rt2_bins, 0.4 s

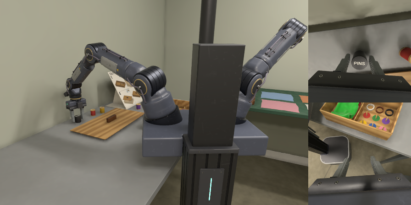R 427 -320 170, 0 59 -81, 100 0 0, 60. L 424 644 24, 0 0 -100, 77 -64 -1, 52. Base. Camera -803 212 510, 95 -3 -30, -3 -100 1

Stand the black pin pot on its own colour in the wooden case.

0 128 128 128 128 128 128 115 128 128 128 129 127 128 147 128 128 128
